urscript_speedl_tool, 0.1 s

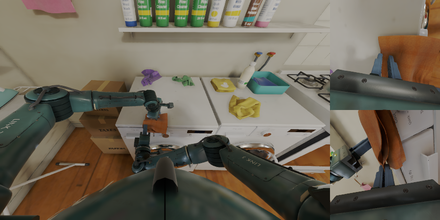R -108 494 360, -6 6 100, -21 97 -7, 3. L -40 486 449, 12 91 40, -25 42 -87, 15. Base. Head 0 45. Camera 1359, 0 71 71, 100 0 0

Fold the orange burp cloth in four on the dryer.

speedl(in_tool([0.008, 0.003, 0.010, 0.00, 0.00, 0.00]), a=5) # right
rq_move(255) # right
speedl(in_tool([-0.006, -0.020, 0.009, 0.00, 0.00, 0.00]), a=5) # left
rq_move(220) # left
set_base([0.000, 0.000, 0.00])
set_head([0.00, 0.00])
